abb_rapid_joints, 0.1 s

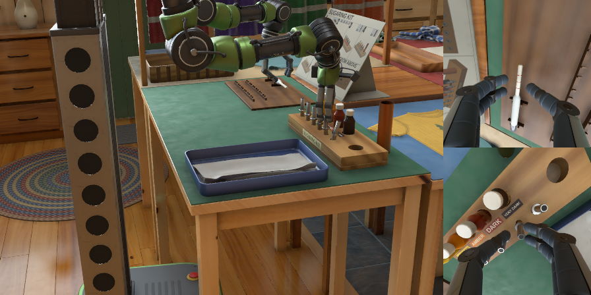R joints -8 5 91 33 -73 123, 528 -104 896, 0 0 -100, -48 -88 0, 22, tips 0 -20 145, 12 20 146, -12 19 146. L joints 29 17 72 -7 -107 -24, 525 461 868, 36 4 -93, -93 -11 -36, 30, tips 0 24 145, 12 -23 147, -12 -24 146. Torso joints 748. Base. Camera 74 -1561 1389, 10 93 -36, 99 -12 -3
T_ROB_R: MoveAbsJ [-7.6,5.2,91.2,32.7,-73.2,123.1], vmax, fine, tool0;
T_ROB_R: g_MoveTo 22.2;
T_ROB_R: Set_thumb [0.0,-19.7,145.2];
T_ROB_R: Set_index [11.5,19.7,146.1];
T_ROB_R: Set_middle [-11.5,19.4,146.1];
T_ROB_L: MoveAbsJ [29.1,17.3,72.3,-7.2,-106.8,-23.5], vmax, fine, tool0;
T_ROB_L: g_MoveTo 30.0;
T_ROB_L: Set_thumb [0.0,23.8,145.1];
T_ROB_L: Set_index [11.5,-23.1,146.5];
T_ROB_L: Set_middle [-11.5,-23.5,146.0];
Set_torso [747.8];
Set_base [0.0,0.0,0.0];

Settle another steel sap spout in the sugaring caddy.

T_ROB_R: g_MoveTo 22.6;
T_ROB_R: Set_thumb [0.0,-19.8,145.2];
T_ROB_R: Set_index [11.5,19.6,146.2];
T_ROB_R: Set_middle [-11.5,19.2,146.1];
T_ROB_L: MoveAbsJ [29.2,17.3,72.3,-7.2,-106.8,-23.5], vmax, fine, tool0;
T_ROB_L: g_MoveTo 30.2;
T_ROB_L: Set_index [11.5,-23.2,146.4];
T_ROB_L: Set_middle [-11.5,-23.3,146.0];
Set_base [0.1,0.0,0.0];
